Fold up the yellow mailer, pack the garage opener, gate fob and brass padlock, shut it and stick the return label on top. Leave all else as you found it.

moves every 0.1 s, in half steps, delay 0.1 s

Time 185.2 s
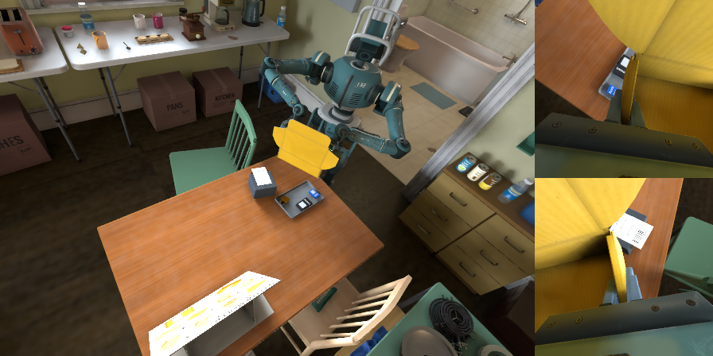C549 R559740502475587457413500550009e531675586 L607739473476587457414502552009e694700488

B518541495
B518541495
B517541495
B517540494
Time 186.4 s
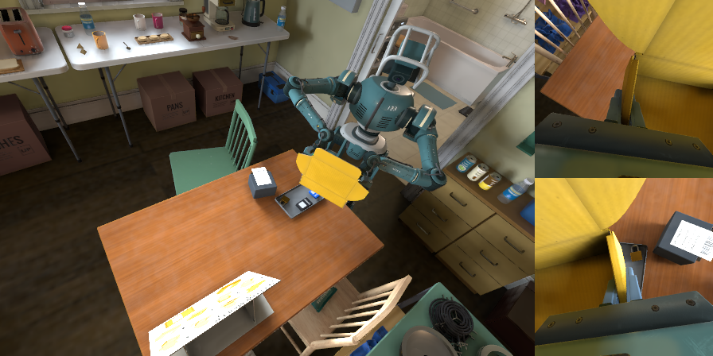C549 R585740462473587459416500554009e561675548 L632739431474587458417501556009e720700442

B514532496
B513531495
B512530496
B512528496
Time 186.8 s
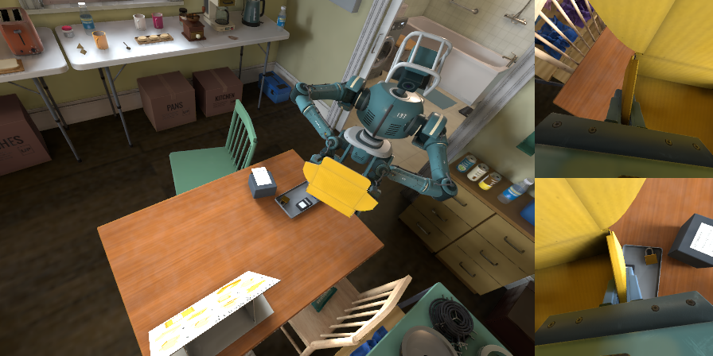C549 R591740451473587459417500555009e569675537 L638739419473587459418501557009e726700429

B511527497
B511526497
B510525497
B510523497
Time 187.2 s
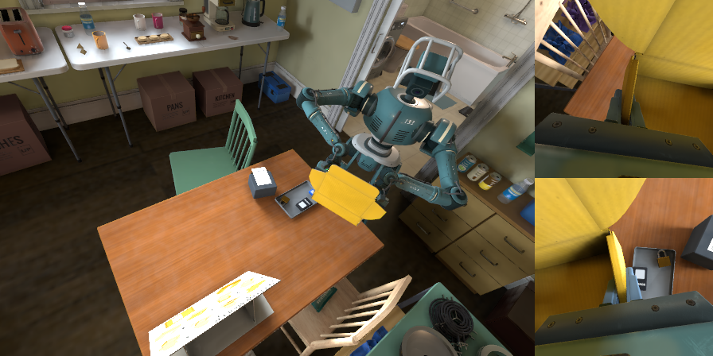C549 R597740441472587459417500556009e576675528 L643739409473587459418502558009e732700418

B509521497
B509519497
B508518497
B507517498
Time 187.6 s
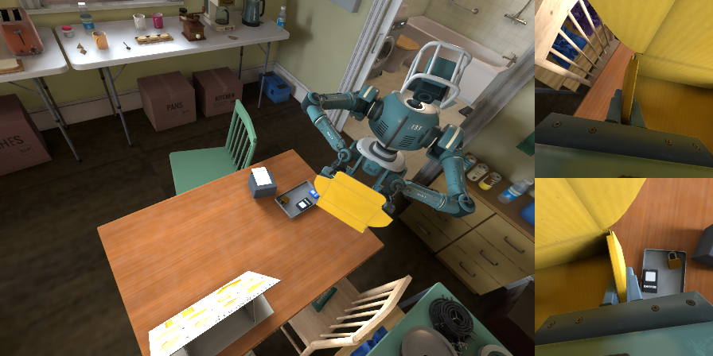C549 R602740434472587459418500557009e581675520 L648739401472587459419501558009e736700410

B506515498
B505513498
R498500501499500498500 B505511498
B504510499
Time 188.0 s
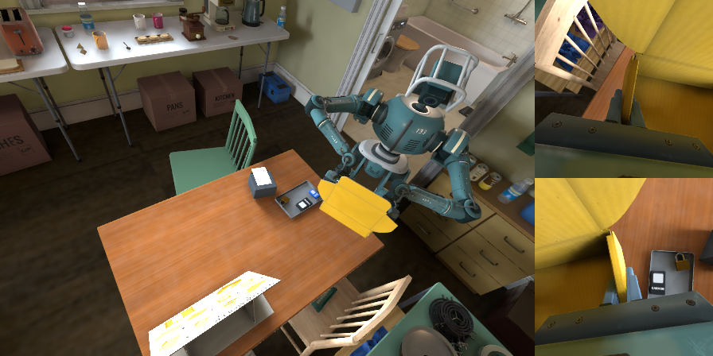C549 R605740429472587460418500557009e584675515 L650739395472587459419501559009e739700403

R500498500 B504509499
R500498500 B503507499
B502505499
hold
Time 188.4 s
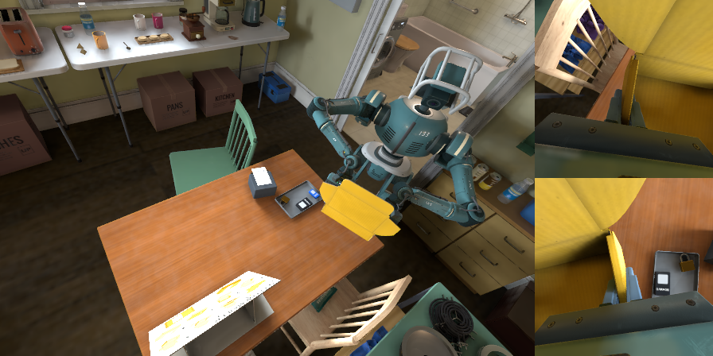C549 R606740426472587460418500557009e586675512 L652739392472587460419501559009e740700400

hold
hold
hold
hold
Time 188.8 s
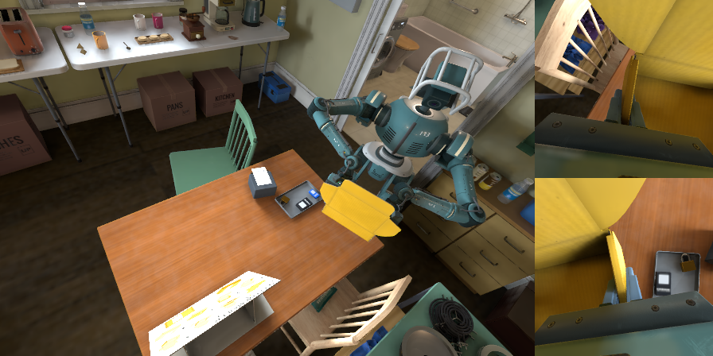C549 R607740425472587460418500557009e587675512 L652739392472587460419501559009e741700399

R500516500500500500500 L500516500
R500534500 L502534499
R501558498 L501558498
R501570496 L501570498
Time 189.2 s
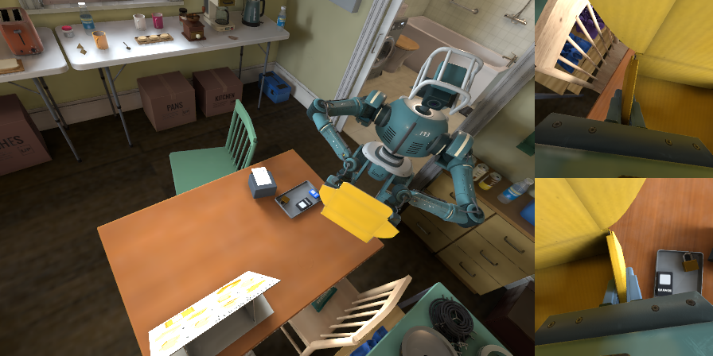C549 R607745425472587460418500557009e587677511 L652743392472587460419501559009e741702400

R501582498 L502582499
R501584498 L502584499
R501584498 L502584499
R501582498 L501582498
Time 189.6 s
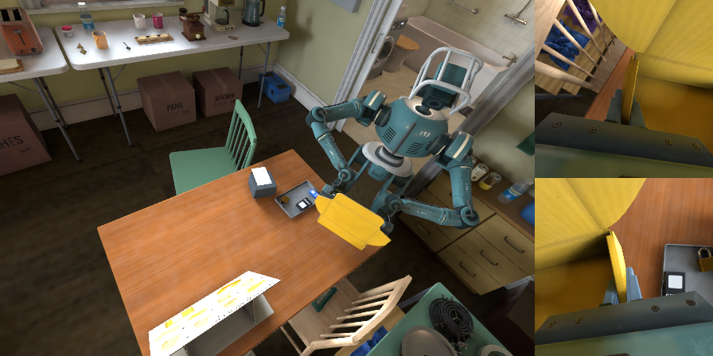C549 R607762424472587460418500557009e588686509 L653760391472587460419502559009e742709402

R499574498 L502574499
R499562498 L502564499
R499546498e511520487 L500548500
R499534498 L500536500
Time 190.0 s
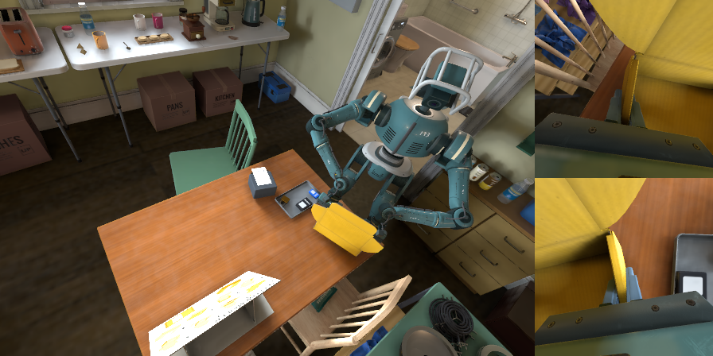C549 R608776424472587459418500557009e590695506 L653775390472587460419502559009e742715404

R500528500 L501530502
R500526500 L501526502
R498514501 L501516502
R498504501500502500517 L501506502500500500517
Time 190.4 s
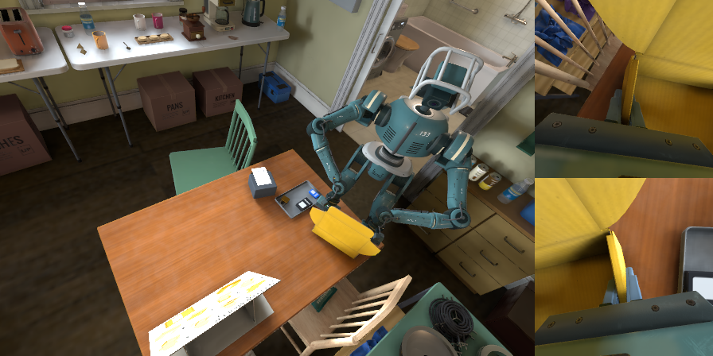C549 R608782424472587459418500557009e591698505 L653781390472587459419502559009e742718406

hold
L498500501
L498500499
hold
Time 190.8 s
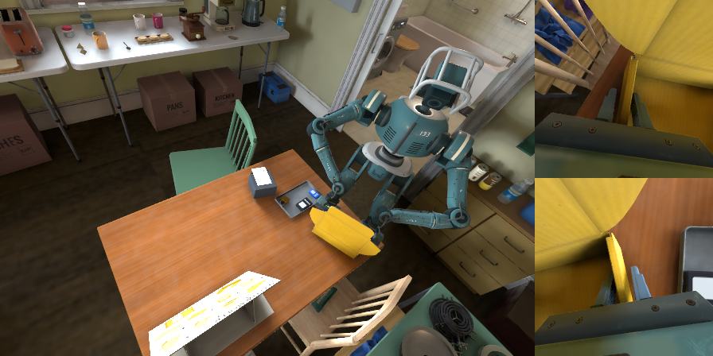C549 R607782424472587460418500558026e592698505 L653781391472587460419501559026e742718406

hold
R500502500
L499500498
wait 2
R504478505500500500504 L503474503498500501504
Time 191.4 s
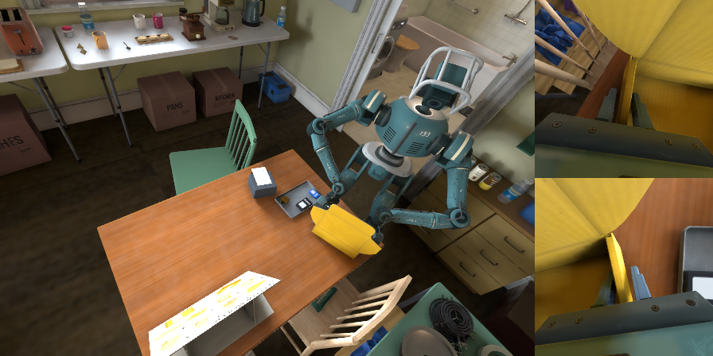C549 R607782424472587460418500558026e592698505 L653781391472587460419501559026e742718406

R507452510 L507444509
R513422515 L511414516501500502500
R514410521501502498540 L518402518504496501510
R505420532509518489540 L523408514515484502500
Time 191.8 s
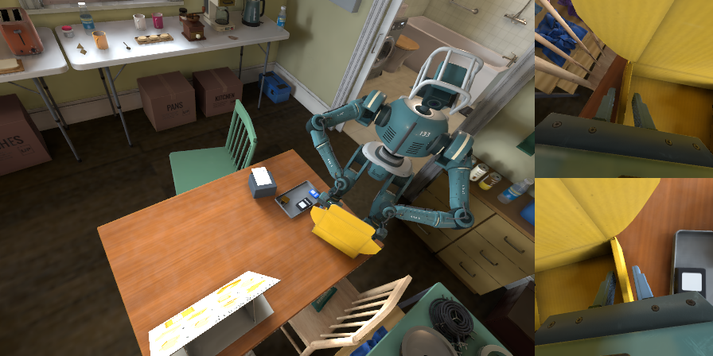C549 R609773426472587460418500558030e589693507 L655771393472587460419501559030e744715404

R497442542518534476540 L527426509526470503500
R489468551527550463540 L531444506536458502500
R483486557534562457540 L532452503540452503500
R482494555531568456537e494496514 L534456501543450505500
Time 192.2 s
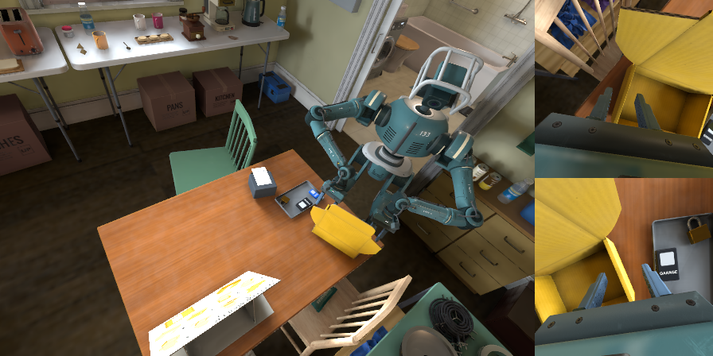C549 R609760434479595476433504574065e586686511 L660754395477592470410491542040e747709401

R481496551527572461500 L533456499545450504500
R476496540516578475500 L532456501545450504500
R473500530507584488500 L530456502543450505500
R470504525501588498500 L527458499543450505500
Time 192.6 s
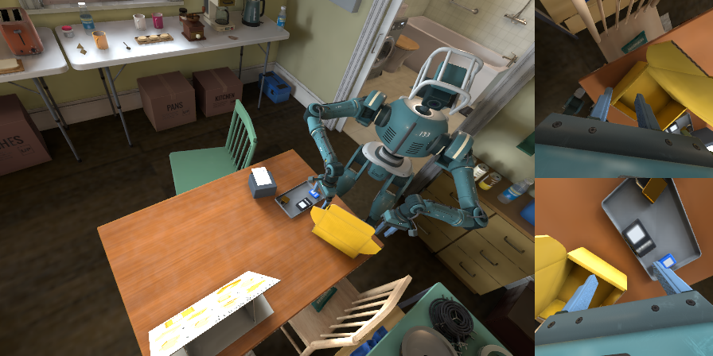C549 R604759445499600499481500598101e585686516 L667745395480598493402480502040e751707401

R467508524500588500500e491500527 L521460488543450505500
R467518524500590500500e492502525 L503470466545450504500e506492498
R469526523500586500500e494510524 L484482444545450504500
R474534518500574500500e497514518 L472486429543450505500
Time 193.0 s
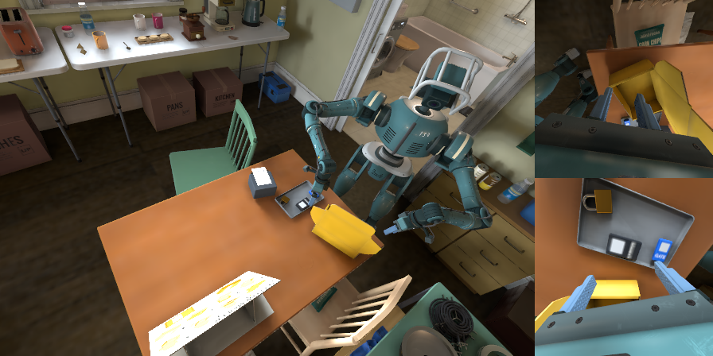C549 R598761450500600500543500590102e583687521 L671737393475596516410483461040e755706400

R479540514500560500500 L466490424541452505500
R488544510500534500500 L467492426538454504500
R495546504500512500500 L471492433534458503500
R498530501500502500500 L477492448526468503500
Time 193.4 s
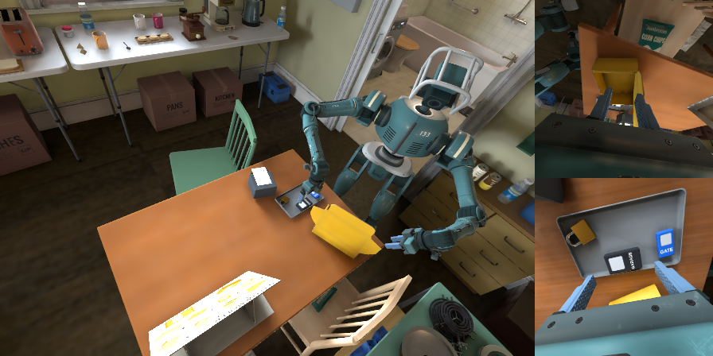C549 R593769453500600500577500564102e583690524 L665734377463587534430498429040e745704400

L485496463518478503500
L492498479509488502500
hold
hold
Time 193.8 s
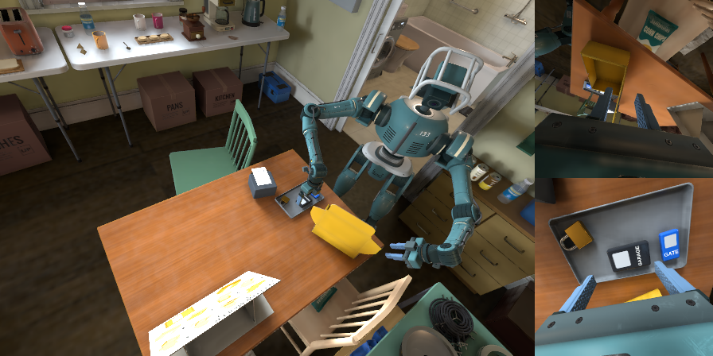C549 R593772453500600500578500563102e583692524 L661733369455581539443508418040e738702400

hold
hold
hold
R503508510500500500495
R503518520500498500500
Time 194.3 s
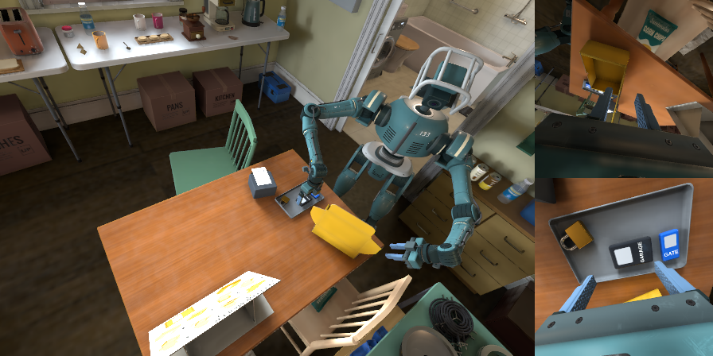C549 R593772453500600500578500563102e583692524 L661733369455581539443508418040e738702400

R504528528
R502532529500498500495
R502532520
R501530510
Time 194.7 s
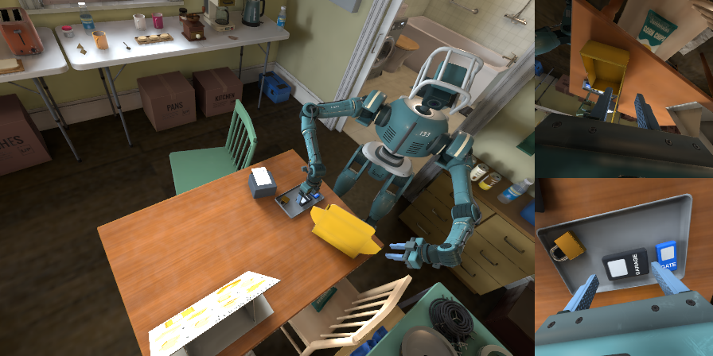C549 R594778459500600500577500564092e582694527 L661733369455581539443508418040e738702400

R501530502
R500526500
R500516500
hold
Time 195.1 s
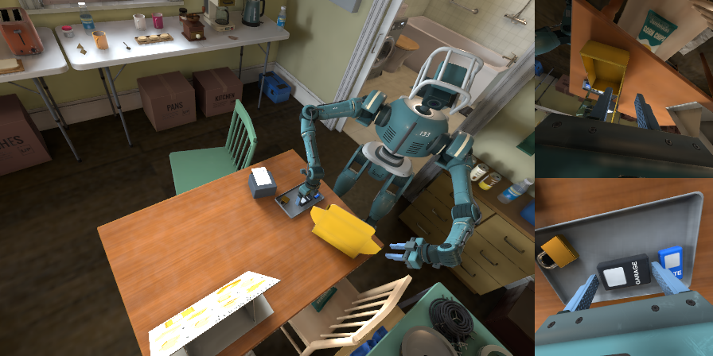C549 R594784459500600500577500564092e583697527 L661733369455581539443508418040e738702400

R500500500
R500500500500500500495
hold
hold
R500500500500500500495
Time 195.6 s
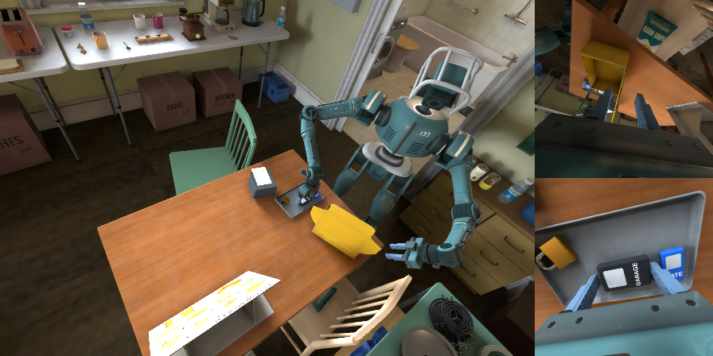C549 R594784459500600500577500564087e583697527 L661733369455581539443508418040e738702400

hold
R500500500500500500495
hold
hold
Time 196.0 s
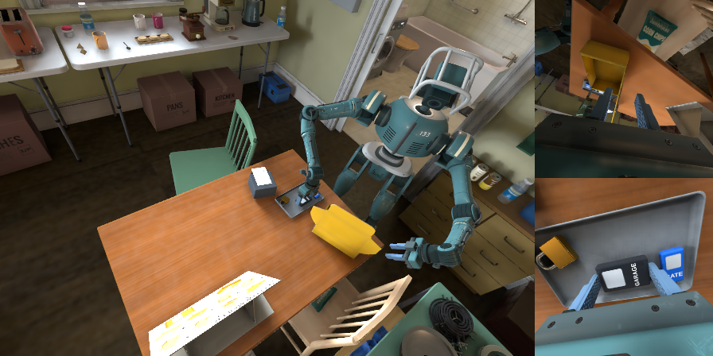C549 R594784459500600500577500564081e583697527 L661733369455581539443508418040e738702400

hold
R500500500500500500495
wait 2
R500496500
R500484500
R500468500e495480505
R500452500e494474508
R500446500e494470508
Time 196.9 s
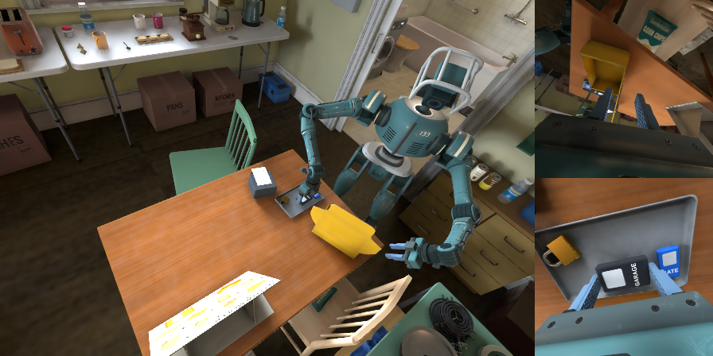C549 R594780459500600500577500564081e583696528 L661733369455581539443508418040e738702400

R500464500e496484509
Re499492502
R501500502
hold
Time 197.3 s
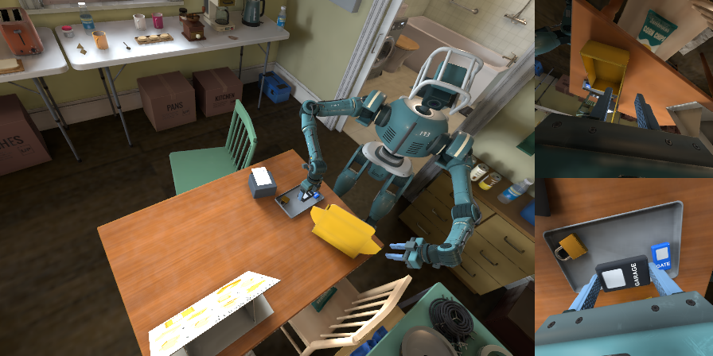C549 R594774460500600500577500564081e582692529 L661733369455581539443508418040e738702400

R500494500
R500470500
R505442495499502498500
R521434478499516498500
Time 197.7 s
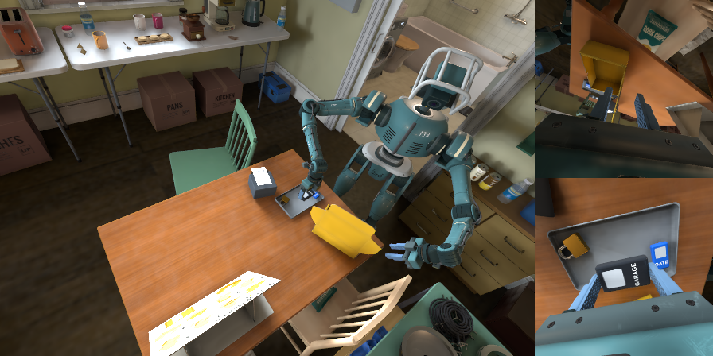C549 R594770459500600500577500564081e582691529 L661733369455581539443508418040e738702400

R539444454500532500500
R563468428502550499500
R578488409502564499500
R586500401500570500500e542508391
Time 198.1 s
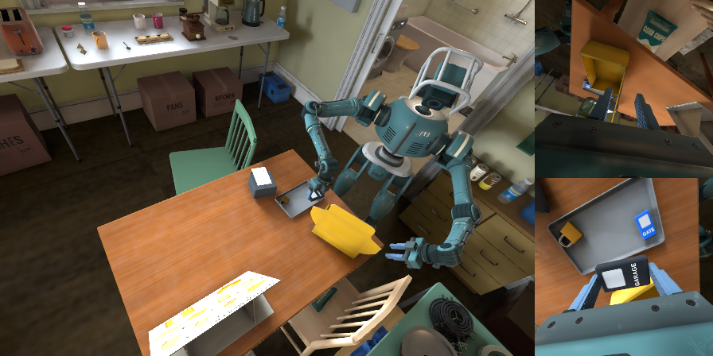C549 R603760448500600500591500541081e583687522 L661733369455581539443508418040e738702400

R588500398498572501500e553506387
R588498398498572501500e561506398
R586500399499572498500e572512401
R584500401499572498500e581510404
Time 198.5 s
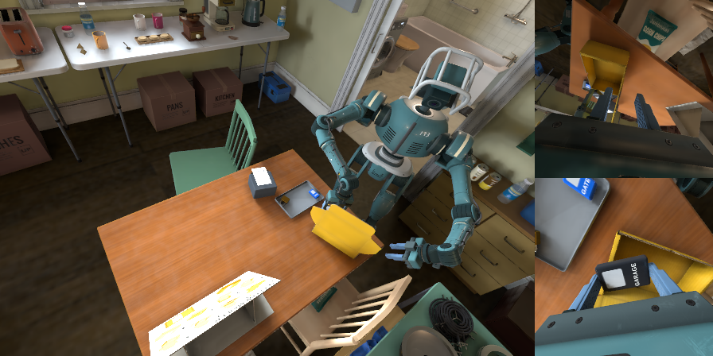C549 R622760427500600500600500490081e594689498 L661733369455581539443508418040e738702400

R581504404500570500500
R566520423498556501500
R544540448498538501500
R520566474498520501500
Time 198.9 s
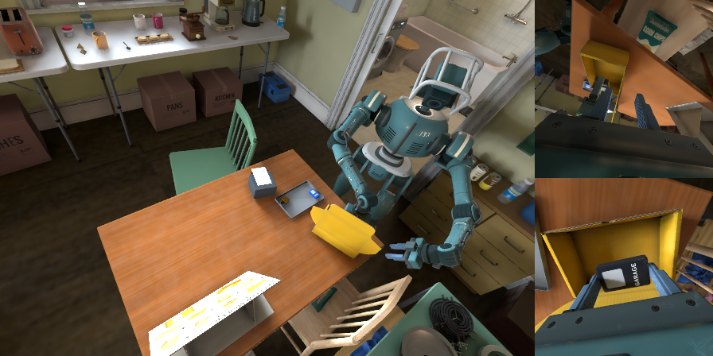C549 R637763409500600501586500448081e612692480 L661733369455581539443508418040e738702400

R506582490
R499580498
R498566501
R498548501
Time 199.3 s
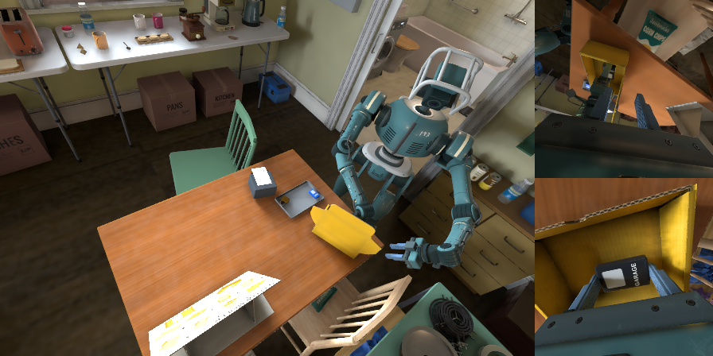C549 R639778407500600500583500444081e620701477 L661733369455581539443508418040e738702400

R498534501e512512497
R498518501
R500506500500500500510
hold
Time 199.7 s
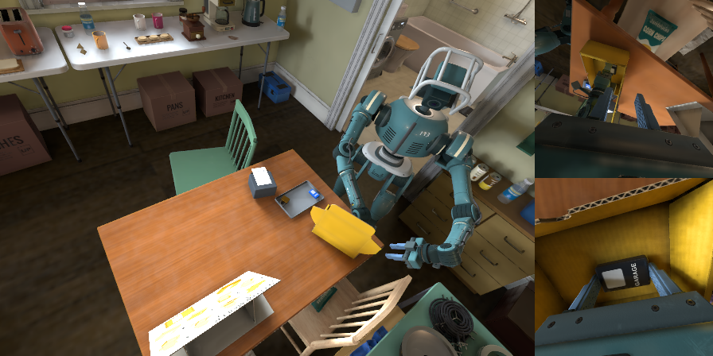C549 R639784407500600500583500444081e622705476 L661733369455581539443508418040e738702400

hold
hold
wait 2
R500474500
R500446500
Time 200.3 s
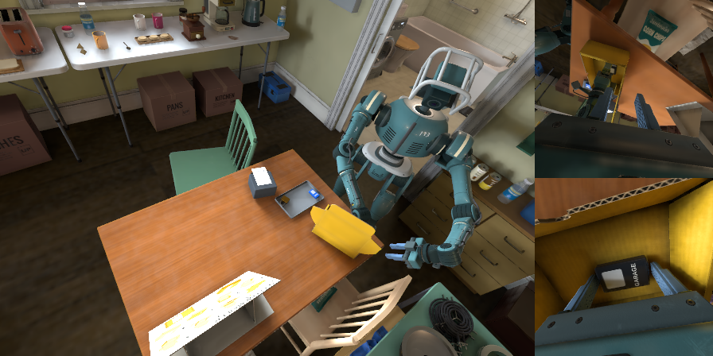C549 R639784407500600500583500444091e622705476 L661733369455581539443508418040e738702400

R499414498
R499400504500502500495
R490406524e450444522
R477428550500504500495e433452542
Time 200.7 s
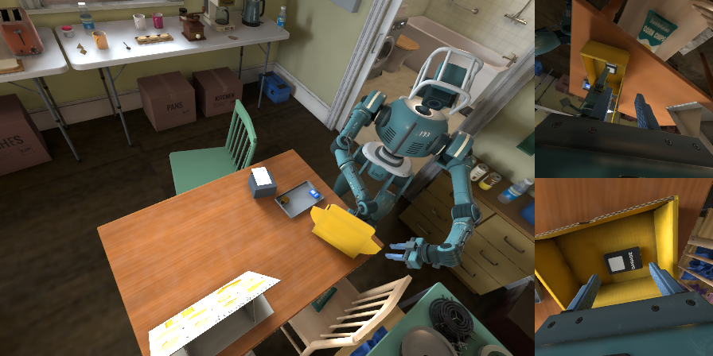C549 R639766408500600500582500443086e617697477 L661733369455581539443508418040e738702400

R459460584502508499500e415470568
R449484608502510499495e408484586
R444502620502512499500e412488600
R445504621500512500495
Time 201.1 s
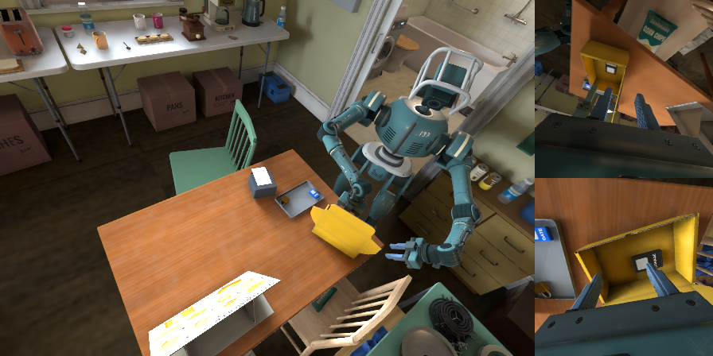C549 R630759426499600500579500439076e600690490 L661733369455581539443508418040e738702400

R445504621499512498500
R445510621502510499495
R444520620502510499500
R445528615502510499500e467500617
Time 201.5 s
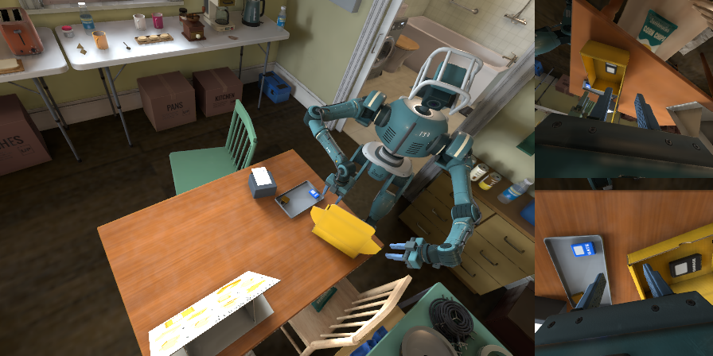C549 R619759451500600499574500433066e586688514 L661733369455581539443508418040e738702400

R453536600502510499500e479502602
R464542579502508499500e489510580
R480548547e497518542
R491546519e501514510
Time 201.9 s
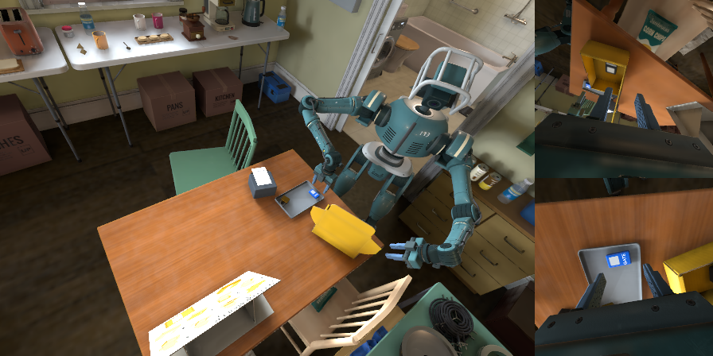C549 R610767470500600500569500428066e581690535 L661733369455581539443508418040e738702400

R497532503
hold
hold
hold
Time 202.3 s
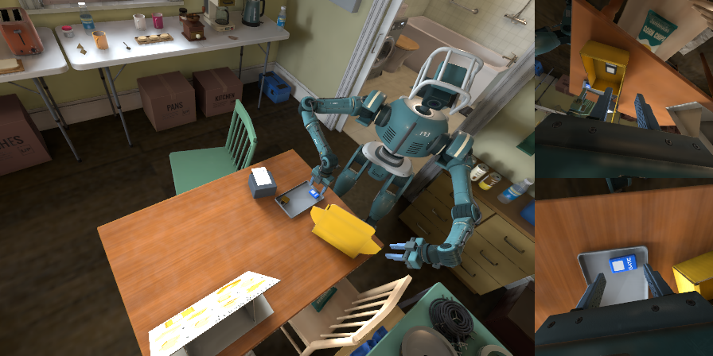C549 R609772471500600500570500428066e581692536 L661733369455581539443508418040e738702400

hold
R500516500500502500500
R498532501500504500500
R498542501500504500500
R498540499
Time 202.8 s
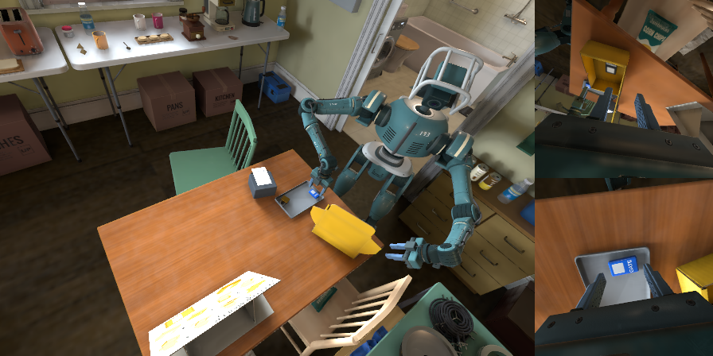C549 R609777471500600500568500427066e581693536 L661733369455581539443508418040e738702400

R500538500500502500500
R500532500
R500520500
hold
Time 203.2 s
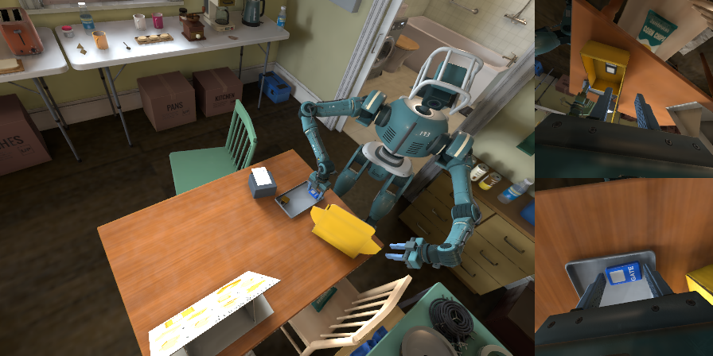C549 R609784471500600500567500426066e582697534 L661733369455581539443508418040e738702400

hold
R500498500500500500495
hold
R500500500500500500495
